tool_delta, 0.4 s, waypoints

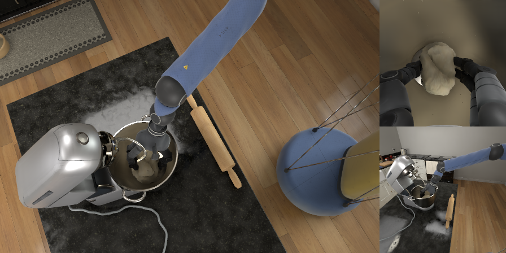R -197 1102 267, -32 87 -37, -94 -33 4, 62, tips 0 -54 177, 15 29 178, -15 33 178. Camera 1186, -3 94 34, 100 4 0

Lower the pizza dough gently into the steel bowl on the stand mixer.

R510508483504514507483t500510499i500493499m500493499
